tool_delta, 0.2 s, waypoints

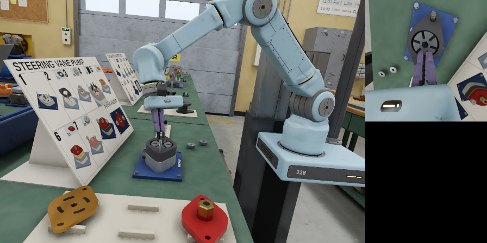R -47 207 638, 21 91 -35, -87 0 -50, 3. Camera 312, 3 28 96, 100 -9 0

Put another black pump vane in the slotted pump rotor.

R496500509500500501497
